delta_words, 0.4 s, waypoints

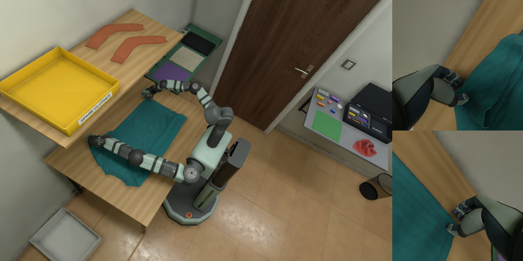R -115 1416 1144, 1 100 0, -88 1 48, 24, tips 12 20 104, 18 56 106, 3 56 105, -10 56 103. L -404 1414 711, 0 100 1, 75 0 -66, 28, tips 12 -19 104, 18 -59 105, 3 -60 105, -10 -58 102. Base. Camera 1429, 17 83 53, 98 -20 0

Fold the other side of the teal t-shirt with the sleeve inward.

R right 3 down 3 near 1 tipaway 0 close 11t500506500i500494500m500494500r500494500 L right 3 down 4 near 2 close 11t500494501i500507500m500508500r500508500 B500500500
